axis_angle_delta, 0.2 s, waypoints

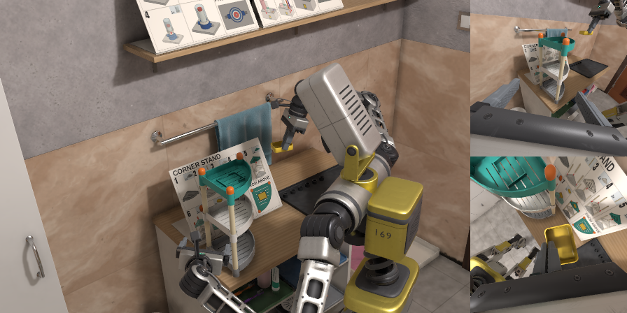R 374 -187 371, 24 27 -93, 75 -67 0, 2. L 357 320 293, 48 -84 -24, -88 -45 -17, 110. Base. Camera -363 1192 1171, 50 -73 -47, -84 -54 -6

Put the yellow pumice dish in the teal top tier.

right position: 2.8 9.4 1.4; rotation: 0.03 -0.02 1.00 11.2; gripper: 0.0
left position: 0.0 0.0 0.0; rotation: -0.14 -0.09 -0.99 0.5
base: 0.0 0.0 0.0
